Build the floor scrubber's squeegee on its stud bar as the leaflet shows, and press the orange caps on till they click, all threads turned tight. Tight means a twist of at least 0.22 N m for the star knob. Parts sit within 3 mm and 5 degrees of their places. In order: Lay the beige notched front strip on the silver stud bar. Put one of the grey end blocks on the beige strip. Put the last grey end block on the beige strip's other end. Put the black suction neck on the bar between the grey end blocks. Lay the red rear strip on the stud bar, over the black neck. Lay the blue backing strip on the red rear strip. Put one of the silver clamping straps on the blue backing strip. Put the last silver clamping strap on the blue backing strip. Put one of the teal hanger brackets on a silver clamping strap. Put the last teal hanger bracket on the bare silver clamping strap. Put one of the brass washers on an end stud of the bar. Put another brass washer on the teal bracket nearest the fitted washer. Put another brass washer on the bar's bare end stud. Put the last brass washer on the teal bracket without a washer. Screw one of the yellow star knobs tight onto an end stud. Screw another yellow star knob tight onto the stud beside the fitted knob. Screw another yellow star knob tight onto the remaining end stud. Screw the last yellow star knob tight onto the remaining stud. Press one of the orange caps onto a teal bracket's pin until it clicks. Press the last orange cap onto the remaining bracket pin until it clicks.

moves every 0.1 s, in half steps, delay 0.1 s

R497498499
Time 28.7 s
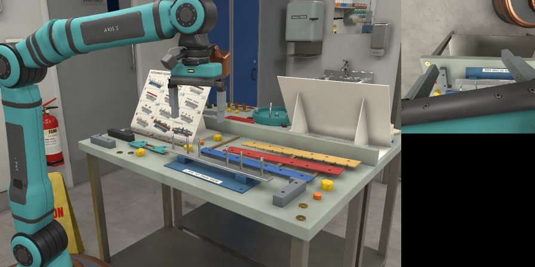C516 R501547453500600500410500544110

R496498500
hold
R495498503 B499499500
R493496504 B499497500
R493498504 B499496500
R492498506 B499496500
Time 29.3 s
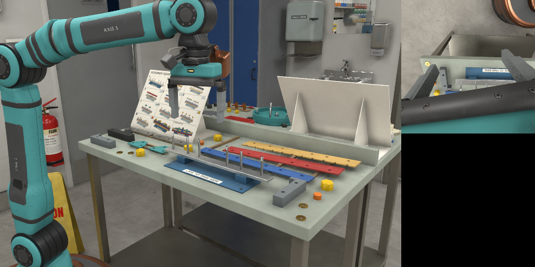C516 R501547453500600500410500544110

R488498508 B498496500
R487496509 B498495500
R487498509 B497494500
R487498511 B497494500
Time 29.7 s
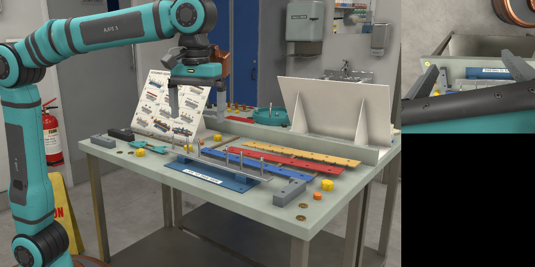C516 R501547453500600500410500544110

R484498512 B497493500
R483496515 B497492500
R482498518 B497491500
R482498518 B496491500
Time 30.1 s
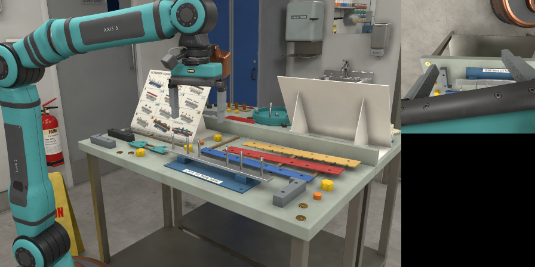C516 R502547453500600500410500544110

R478498520 B496490500
R478496520 B496490500
R478498520 B496489500
R476498523 B495488500
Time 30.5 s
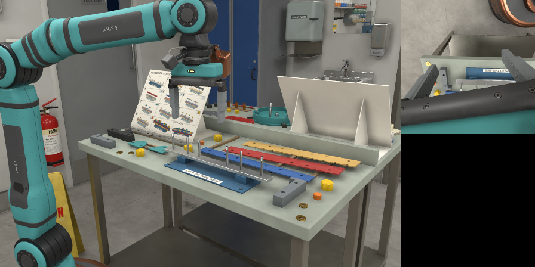C516 R502547453500600500410500544110

R475498521 B495488500
R474496524 B495487500
R473496527 B495487500
R473498527 B495486500
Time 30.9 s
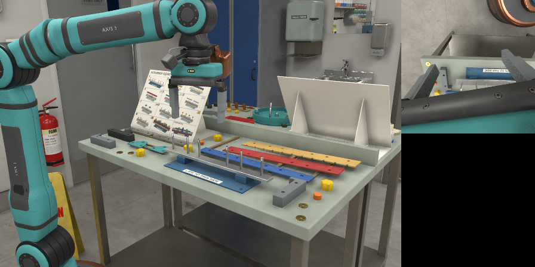C516 R502547453500600500410500544110

R471498528 B494486500
R471498528 B494486500
R471498528 B494485500
R470498530 B494485500
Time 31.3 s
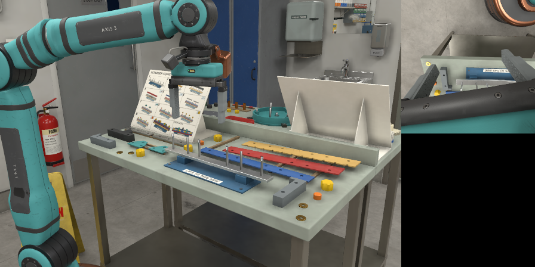C516 R502547453500600500410500544110

R468498531 B494484500
R468496531 B494484500
R468496531 B494484500
R467498532 B493484500
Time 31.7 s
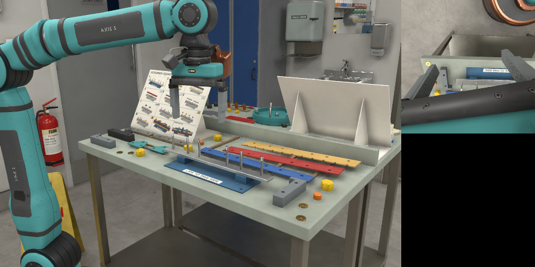C516 R502547453500600500410500544110

R465498533 B493483500
R467498532 B493483500
R467498532 B493483500
R465498533 B493483500
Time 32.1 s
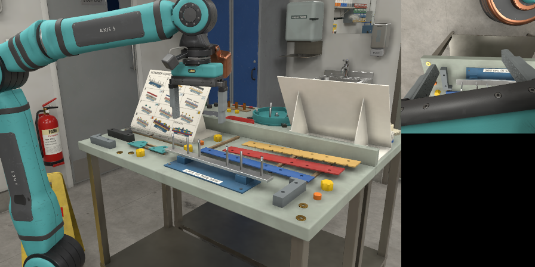C516 R502547453500600500410500544110

R465496533 B493483500
R466496535 B493483500
R466498535 B493483500
R468498534 B493483500
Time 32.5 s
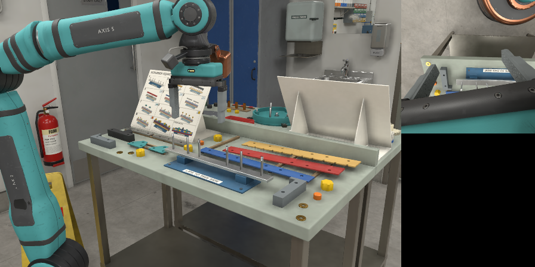C516 R502547453500600500410500544110

R468498534 B494483500
R467496532 B494482500
R467498532 B493482500
R467498532 B493483500
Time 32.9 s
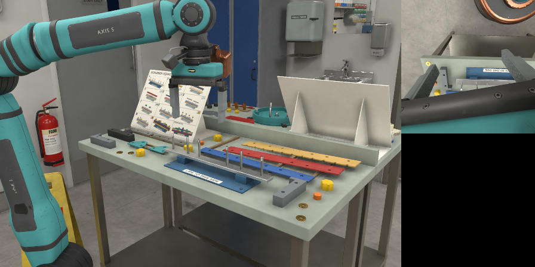C516 R502547453500600500410500544110

R465498533 B493484500
R466498535 B493484500
R468498531 B493484500
R468498529 B494484500
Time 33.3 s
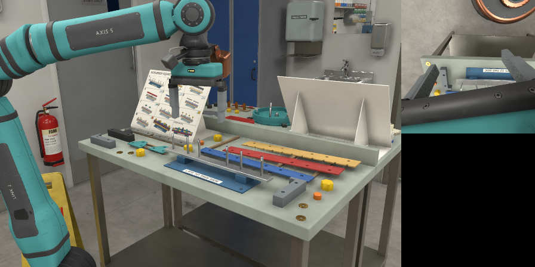C516 R502547453500600500410500544110

R470498530 B494484500
R470498530 B494484500
R471498528 B494485500
R471498528 B494485500
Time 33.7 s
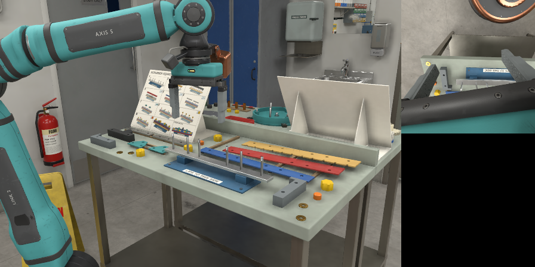C516 R502547453500600500410500544110

R471498528 B494486500
R473498527 B494486500
R473498527 B495487499
R474498524 B495487499
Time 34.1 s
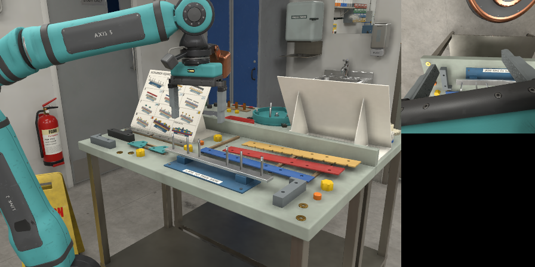C516 R502547453500600500410500544110

R476498523 B495488500
R478498522 B495488501
R478498522 B496489500
R479500521 B496489500
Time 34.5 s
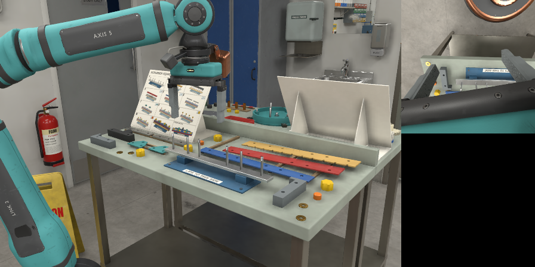C516 R501546453500600500410500544110

R480500519 B496490500
R481498516 B496490500
R481498516 B496491500
R483498515 B497492500
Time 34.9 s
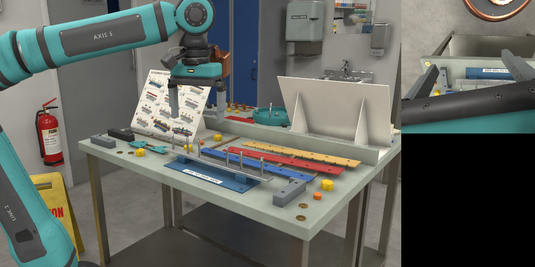C516 R501547453500600500410500544110

R485498514 B497493500
R486498513 B497493500
R487498511 B497493500
R489498510 B498494500
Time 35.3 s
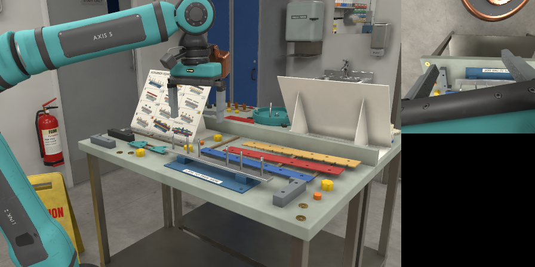C516 R501546453500600500410500544110

R491498509 B498495500
R491498509 B499496500
B499497500
R493500504 B499498500
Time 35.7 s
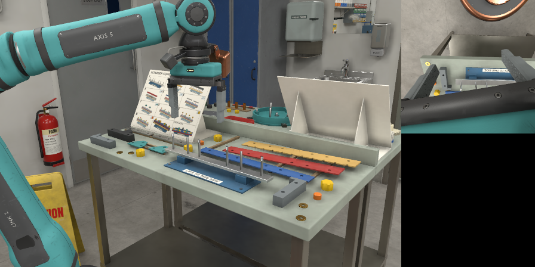C516 R501546453500600500410500544110

B499498500
R496498502
R498498501
hold
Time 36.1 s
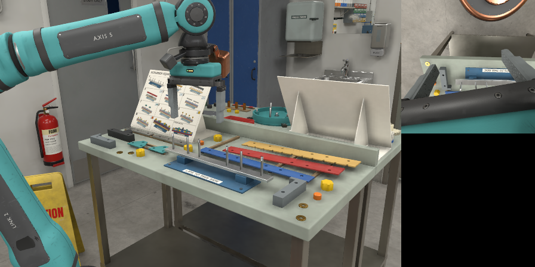C516 R501547453500600500410500544110

hold
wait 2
E498511
E494535
E488569
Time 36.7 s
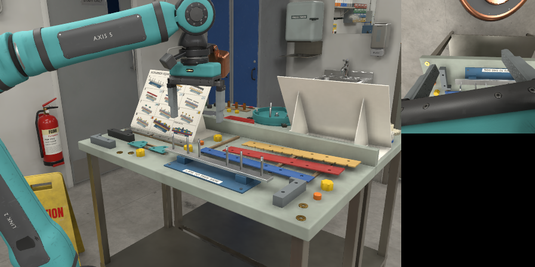C516 R501546454500600500410500544110

E482603
E478628
E476639
E477634
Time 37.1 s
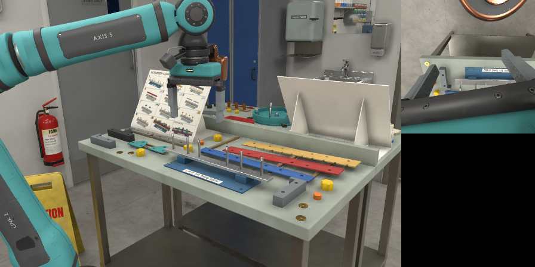C516 R501546454500600500410500544110

E480615
E485582
hold
hold
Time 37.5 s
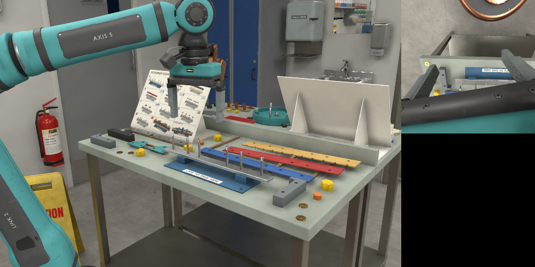C516 R501546454500600500410500544110

hold
hold
hold
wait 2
R501478502500502500500
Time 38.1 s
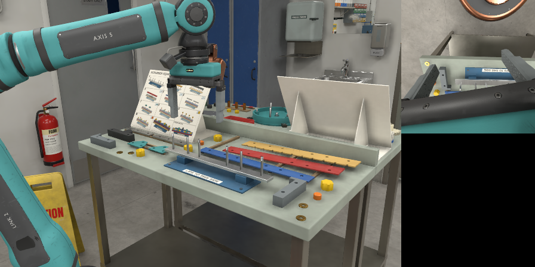C516 R501546454500600500410500544110

R504454509500506500500
R513428531500516500500
R524418557500530500500
R537426591500548500500
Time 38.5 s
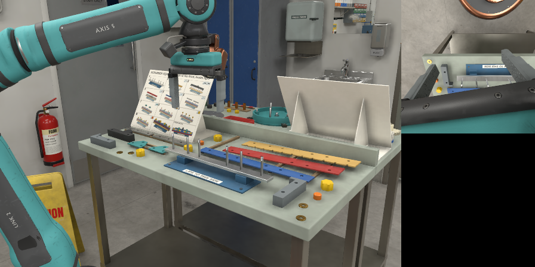C516 R502539456500600500413500549110

R547446616500560500500
R554468632500568500500
R556486640501572502500
R558494643503574500500
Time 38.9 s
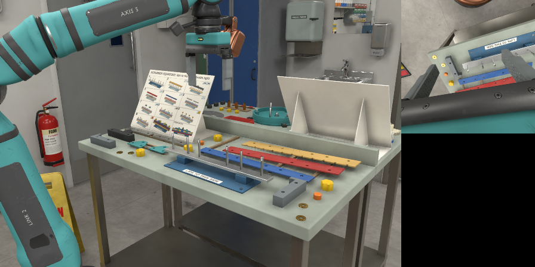C516 R510530475500600499433501574110

R556498643503574500500
R557500644501574498500
R557500644501574498500
R558500644502574501500
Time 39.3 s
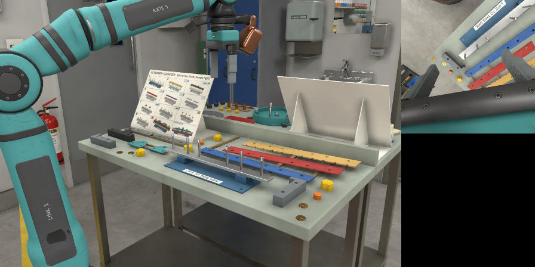C516 R518530495500600499464501593110

R557500644502574501500
R556500643502574500500
R555500643502574500500
R554498641502574500500
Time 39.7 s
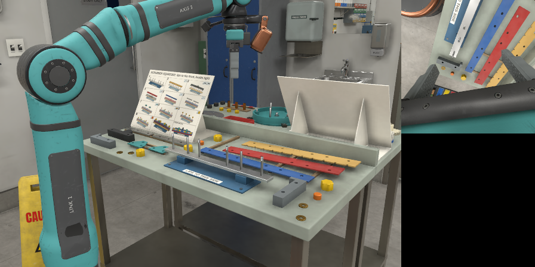C516 R528530519500600499505501600110

R553498641502572500500
R551500633500568500500
R547500621500562500500
R536500594502550499500
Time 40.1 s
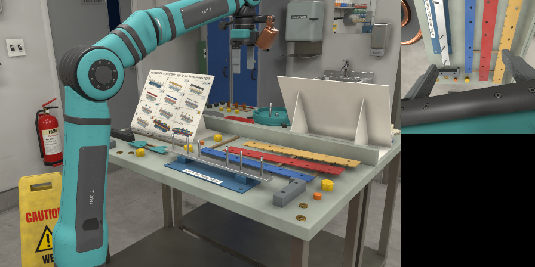C516 R537530542500600500545500589110

R525498567502536499500
R512496536502520499500
hold
hold
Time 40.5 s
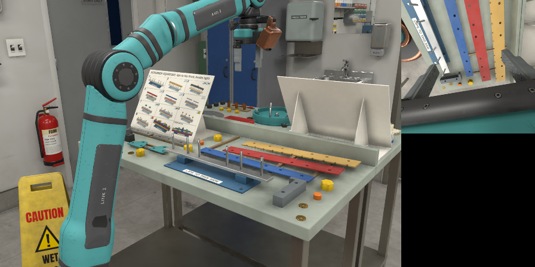C516 R543530555500600500566500576110

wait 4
R496496498
hold
hold
R517496501500500500464
R541496504
R577498509497500500500
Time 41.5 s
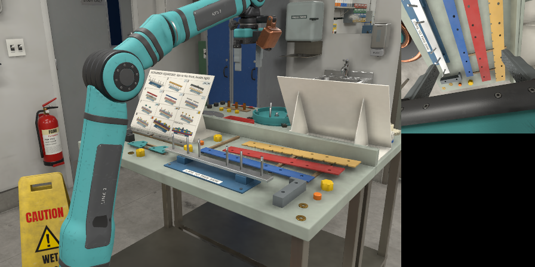C516 R543530556500600500566500575107

R605498514496500498500
R628502516
R641510515497500497500
R634538513497500497500
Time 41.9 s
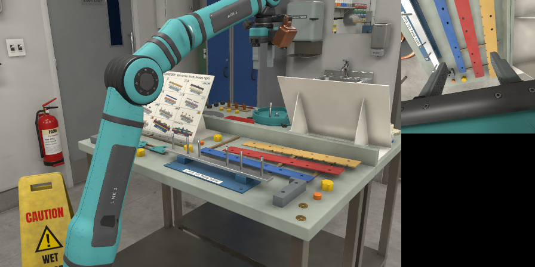C516 R558530558500600498566501575074

R620572512
R591606510497500497500
R568626507497500497500
R544640504
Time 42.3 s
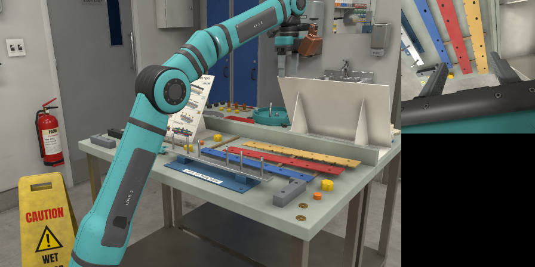C516 R579540560501600497566501575074

R530646503
R520650501
R514650501
R510652499
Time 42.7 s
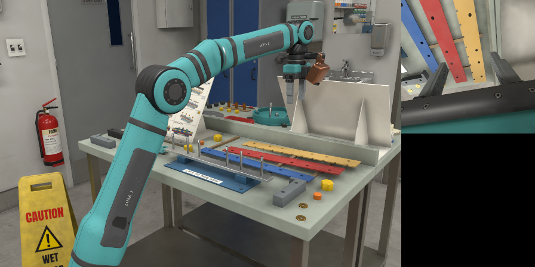C516 R585561561502600496566502575074

R504650499
R502642499
R499628498
R499600498
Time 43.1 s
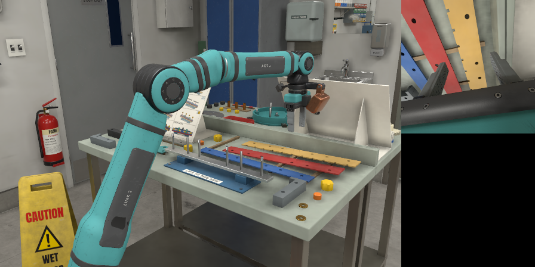C516 R587589561502600496566502575074

R496570498
R496538498
hold
hold
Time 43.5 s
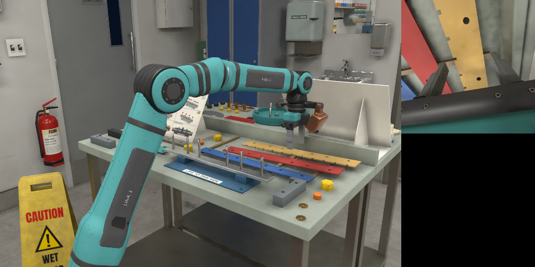C516 R587603561502600496566501575074

hold
hold
R499512498
R500526497502500499500
R500532497
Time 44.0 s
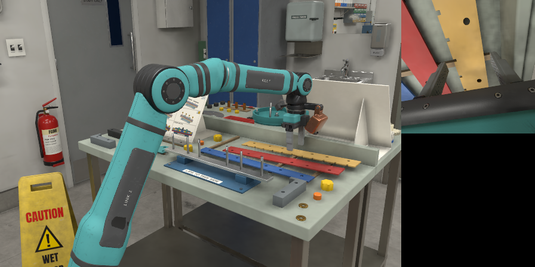C516 R587604561502600496566501575074

R497524497
hold
hold
hold
